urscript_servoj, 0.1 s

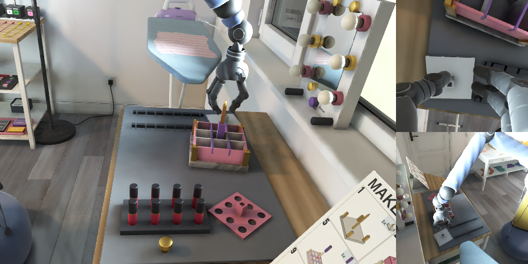R joints -44 132 -6 81 -36 38 -29, 693 -815 850, -3 2 -100, -81 59 4, 34, tips 0 -29 176, 15 28 178, -15 27 178. Torso joints 609. Base. Camera -219 -1343 1337, 71 49 -50, 61 -78 11
servoj([-0.7615, 2.2977, -0.1106, 1.4139, -0.6298, 0.6572, -0.5043])
rq_move(198)
set_thumb([0.000, -0.029, 0.176])
set_index([0.015, 0.028, 0.178])
set_middle([-0.015, 0.027, 0.178])
set_torso([0.609])
set_base([0.000, 0.000, 0.0000])

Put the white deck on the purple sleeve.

servoj([-0.8145, 2.2951, -0.0865, 1.3881, -0.6036, 0.6446, -0.5085])
set_index([0.015, 0.027, 0.178])
set_base([0.000, 0.000, -0.0003])
